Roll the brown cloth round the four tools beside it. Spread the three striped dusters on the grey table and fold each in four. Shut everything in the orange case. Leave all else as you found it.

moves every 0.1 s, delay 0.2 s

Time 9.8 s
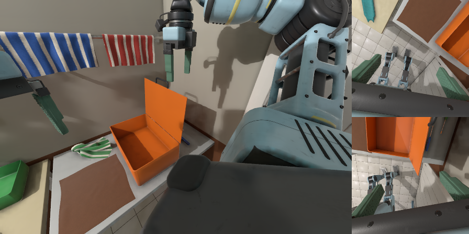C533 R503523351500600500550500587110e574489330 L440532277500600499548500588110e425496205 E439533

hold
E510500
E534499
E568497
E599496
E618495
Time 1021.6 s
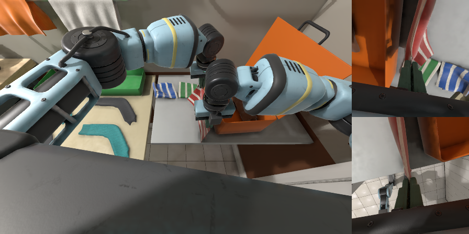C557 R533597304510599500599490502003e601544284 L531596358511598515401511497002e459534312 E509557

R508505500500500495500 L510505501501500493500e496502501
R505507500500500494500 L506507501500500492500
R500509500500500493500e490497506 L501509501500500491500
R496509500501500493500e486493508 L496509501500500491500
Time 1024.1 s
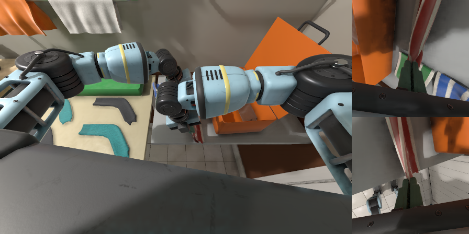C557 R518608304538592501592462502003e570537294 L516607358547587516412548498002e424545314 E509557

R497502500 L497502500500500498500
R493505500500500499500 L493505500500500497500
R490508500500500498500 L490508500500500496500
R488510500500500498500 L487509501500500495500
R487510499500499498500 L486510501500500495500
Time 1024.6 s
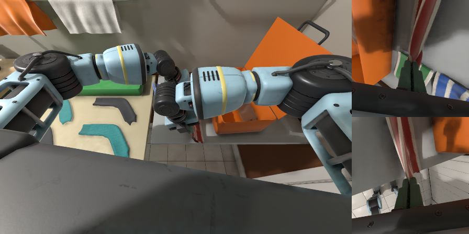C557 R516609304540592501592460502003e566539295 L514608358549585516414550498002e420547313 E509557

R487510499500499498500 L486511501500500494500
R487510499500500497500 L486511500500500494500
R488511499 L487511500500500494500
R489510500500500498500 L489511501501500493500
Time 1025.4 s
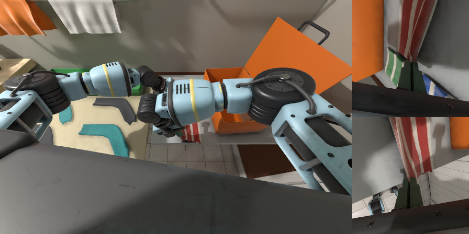C557 R505618304545589501589455502003e552546294 L503618358564575516424565498002e406558306 E509557

R491509499500500499500 L490510500500500494500
R492508499 L491509500500500494500e491509493
R493506500 L492507501500500495500
R494505500e492500499 L493506500501500496500
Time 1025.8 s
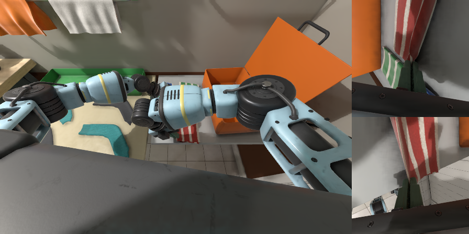C557 R501622303547588501588453502003e546549293 L499622358571569516430572499002e402563303 E509557

R495503499 L494504500501499497500
R497502499 L496503500500499498500
R499501500 L499501501500500498500
R500501500
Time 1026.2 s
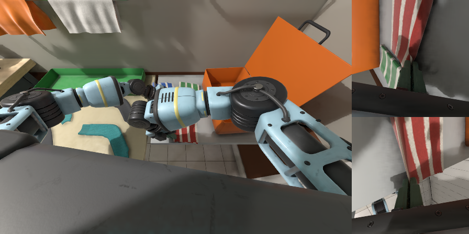C557 R499624303547588501588453502003e544548292 L496624357574565517434575499002e400566300 E509557

L500501500500500500500
hold
hold
hold
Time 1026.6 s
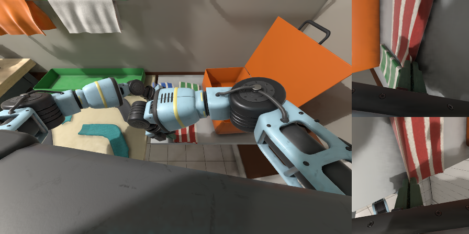C557 R499624303547588501588453502003e544549292 L495624357575564516435576499002e399566300 E509557

hold
L500499500
R500500499500500500510 L500499500500500500510
R500499499500500500506 L500498501500500500505
R500499500500500500506 L501498501500500500505
L501498500
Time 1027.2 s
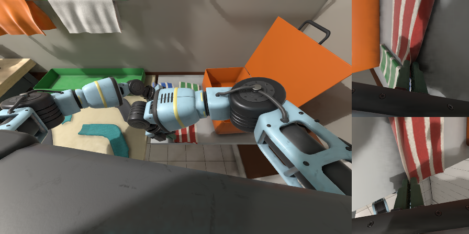C557 R499624303547588501588453502007e544549292 L495624358575564516435576499007e399566300 E509557

R499499500500500500504 L500499499500500500508
R497499500 L498498499
R495499500500500502500 L495498499
R493499499500500504500 L492498500500500501500
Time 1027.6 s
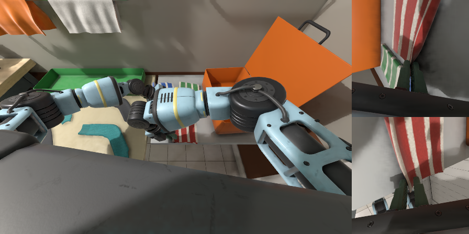C557 R498624303547588501588453502014e543548292 L495623357575564516435576499011e399566300 E509557

R492499500500500505500 L491498500500500502500
R490498500500500507500 L490496500500500504500
R490496500500500509504 L490495499500500507505
R492493501500500509500 L491492499500500511500
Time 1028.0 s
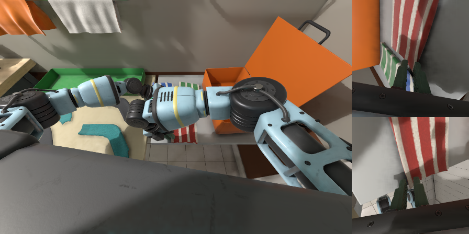C557 R495623303540592501592460502014e544548292 L491622357573567517433574499013e397564300 E509557

R494490502500500509505 L493490499499500514505
R498487503500499509500 L496489498499499515500e507474511
R502487505499497508503 L497490497497498514503e509476510
R507490507498494507500 L497492496495495512500e509481509
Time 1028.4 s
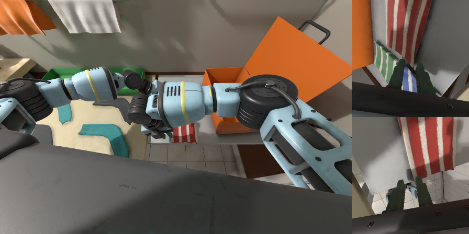C557 R492619303527596501596473503022e551547293 L488618357559579516420560498023e397554303 E509557

R510494509498490506500 L498495496493492509500
R514496511498487504500 L499497496491490507500
R515497512498486504504 L500497495490489506505
R516498512497485504500 L499499494489488505500
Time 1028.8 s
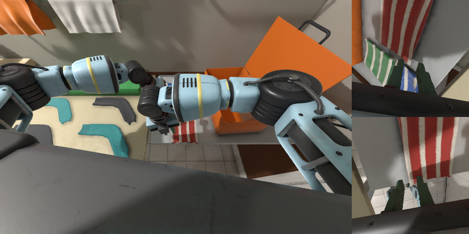C557 R496615307518598502597482517025e560545294 L487615355545588513413547483026e401548306 E509557

R516499512497485503500 L499499495489488505500
R515499512498485503500e518495499 L499498495489488505500
R516499512498485504503 L499498495489487505505
R516498512497485504500 L499498495489488505500
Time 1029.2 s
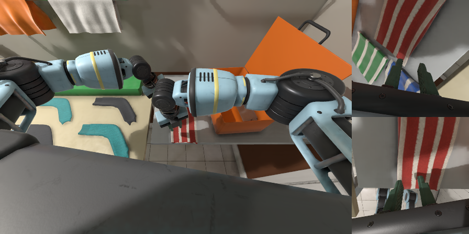C557 R503615312512599502591488539029e568544294 L487615353537593506415536461031e405546308 E509557

R516498512497485504500 L500499494489488506500
R515498512497485503500 L499498494490488506500
R515499511498485503504 L500498494490488505504
R514500511498485503500 L500499494490487504500e508495503
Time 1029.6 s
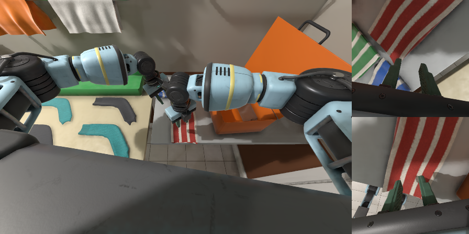C557 R509614317506600500581495559032e576543293 L487614350528596497422521441036e409544310 E509557

R512501510498485503500 L503500492492487503500
R510502509498484501500 L505502490494486502500
R508504508499483500500 L506503488496484501500
R506505507500483499500 L507504487497483500500
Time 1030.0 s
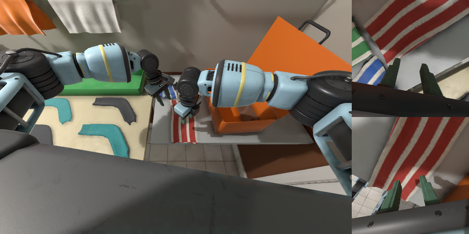C557 R515614322503600498565500576036e581544292 L488614347525596491435510424040e412543311 E509557

R506506507500483499500e500498500 L508505486497483499503
R506506507499483499500 L509506486497484500500
R506505507499484500503 L509505487498484500500
R505506506500484500500 L509504487498483500500e500498500
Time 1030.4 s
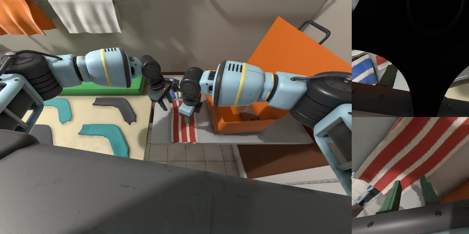C557 R517616325504600498543500590036e581544292 L491616341527596493456506410043e411544310 E509557

R506505507500483499500 L508505487497483499500e500497500
R505505507500483499500 L509504487498484499500e501499500
R505506507500484499500 L508505487498484500500e501501500
R505506507500485499500 L508505487497484500500e502501501
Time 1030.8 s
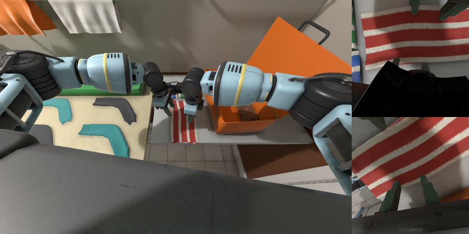C557 R520619328505600499519500598039e581545292 L495618336529596497480503402043e411544311 E509557

R504505505499487500500 L506504489498486500500
R503503504500490500500 L504502493499490500500
R502501503500494500500 L503501496499495500500
L501501498499498500500
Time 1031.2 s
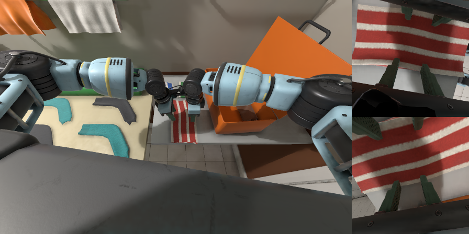C557 R521621330506600500500500600039e581546292 L498619331529596501500501400043e411543311 E509557

hold
R500500500 L500500500
hold
R501500500500500500503 L500501500500500500503
R501502500 L499502500500500501500
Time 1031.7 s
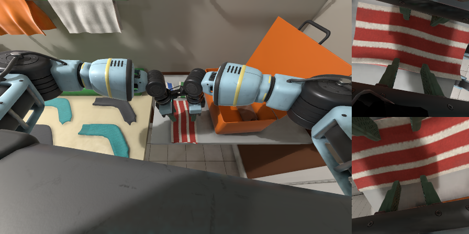C557 R522621331506600500498500600039e581546292 L498620330529596500502500400043e412544311 E509557

R501504500500500501506 L498504500500500503500
R502506500500500502500 L498507501500500505500
R502507501500500502508 L498509501500500506500
R502508501500500502500 L498510500500500506500
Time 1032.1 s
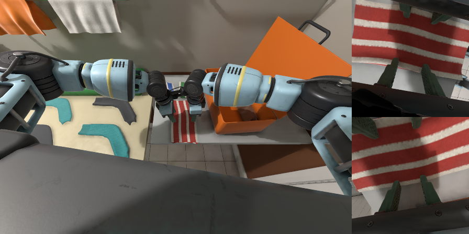C557 R522622331505600500498500600039e582547291 L497621331525597500502500400046e413544311 E509557

R501507500 L498509500500500505503
R501507500 L500507500500500504500
R501506500500500501500 L500506500500500503500
R501505500 L500505500500500502497
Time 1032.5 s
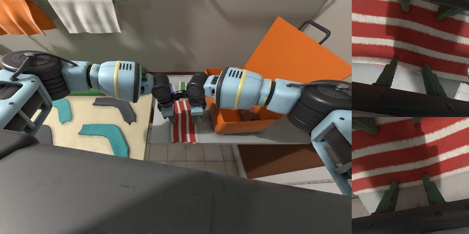C557 R523626331503600500498500600047e583549291 L497625331518598500502500400049e417545312 E509557

hold
L500501500
hold
hold
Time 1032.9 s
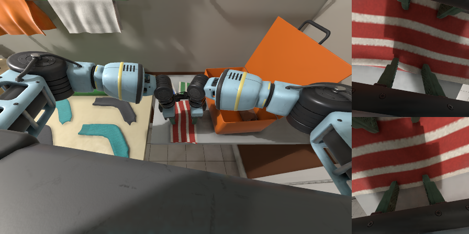C557 R523627331502600500498500600047e583550290 L497627331516599500502500400046e418545312 E509557

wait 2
R500501500 L500501500500500500503
R500502500 L500502500
R500503500 L500503500
R500504500 L501503500500500500497
R500504500500500500493 L501504500500500500492
R500505500 L501504500
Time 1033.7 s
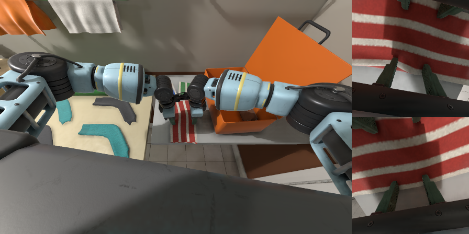C557 R523628331502600500498500600047e583550290 L497627331516599500502500400049e419546312 E509557

L500505500
R500504500
R500504500500500500494 L500504500500500500495
hold
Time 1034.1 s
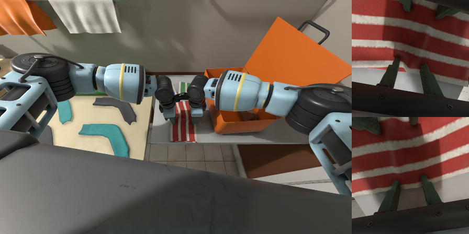C557 R523628331502600500498500600041e583551291 L497628331516599500502500400041e419546313 E509557

R501503500 L499503501
hold
R500503500500500499495 L500503501500500500494
hold
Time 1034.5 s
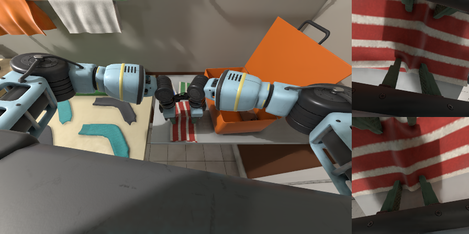C557 R523628331501600500498500600035e583551291 L497628331516599500502500400036e419546313 E509557

R501504500 L500504500
hold
R501503500500500500494 L499503500500500500495
hold
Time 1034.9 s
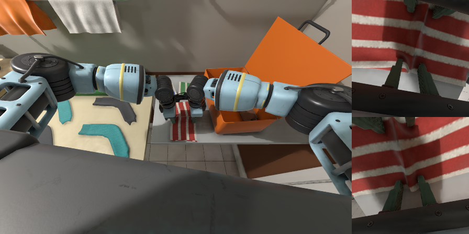C557 R523628331502600501498500600031e583551291 L497628331516599500502500400031e419546313 E509557

R500504500 L500504500
hold
R501503500500500500495 L499504500500500500493
hold
R501504501
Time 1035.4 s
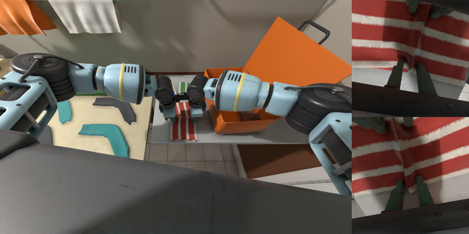C557 R523628331502600501498499600020e583551291 L497628331516599500502500400020e419546313 E509557

hold
R501504500500501499494 L499504500500500501495
hold
hold
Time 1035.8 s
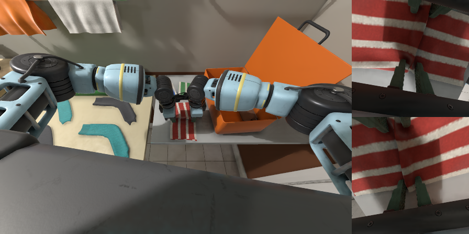C557 R523628331502600501498499600015e583551291 L497628331516599501502500400016e419546313 E509557

R501503500
R501504500499500500494 L500504500500500500494
hold
hold
hold
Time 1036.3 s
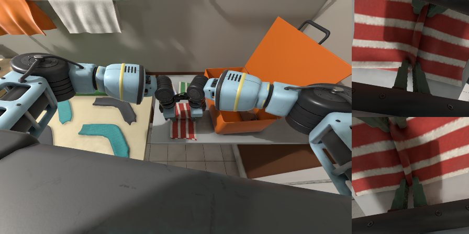C557 R523628331502600500498500600011e583551291 L497628331516599501502501400010e419546313 E509557

R500503500500500500496 L499504499499500500496
R501504500
hold
hold
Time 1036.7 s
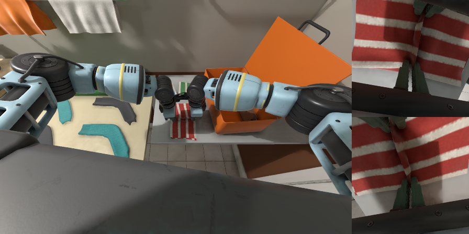C557 R523628331501600501498499600006e583551291 L497628331516599501502500400008e419546313 E509557

hold
R501504499500500499490
L499504499
hold
hold
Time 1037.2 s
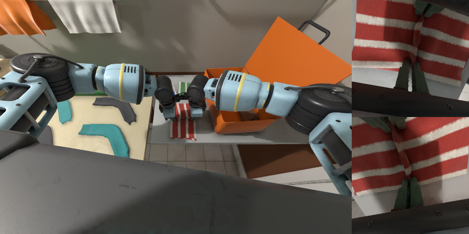C557 R523628331502600501498499600004e583551291 L497628331517599501502500400008e419546313 E509557

hold
hold
hold
hold
hold
hold
hold
hold
hold
hold
hold
hold
hold
hold
hold
hold
hold
hold
hold
hold
L499505499
hold
L499504499
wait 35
L500500500500500500500
hold
hold
hold
L500500500
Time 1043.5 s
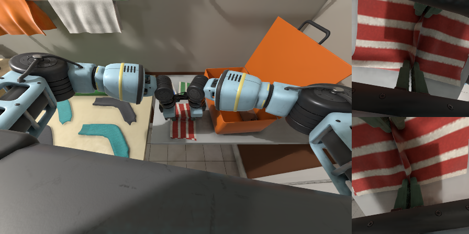C557 R523628331502600501498499600004e583551291 L497627331517599501502501400006e419546313 E509557

hold
L500501500500500500490
hold
hold
hold
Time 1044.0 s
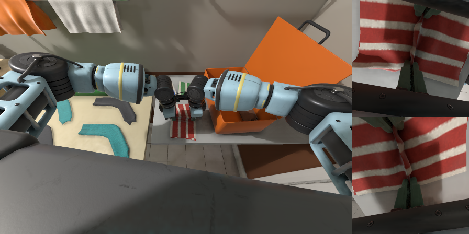C557 R523628331502600501498499600004e583551291 L498627331517599501502501400003e419546313 E509557

L500502501500500500510
hold
hold
L500500500500500500497
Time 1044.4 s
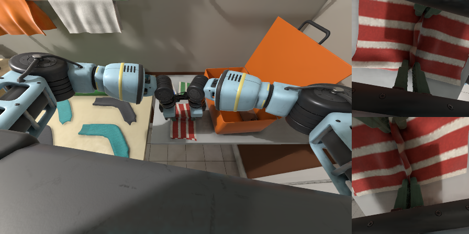C557 R523628331502600501498499600004e583551290 L497627331517599501502501400013e419546313 E509557

hold
hold
hold
hold
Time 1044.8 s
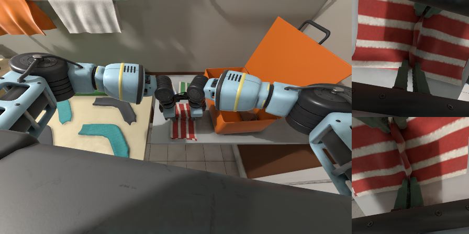C557 R523628331502600501498499600004e583551290 L497627331517599501502501400010e419546313 E509557

L500501500500500500495
L500501500500500500495
hold
hold
hold
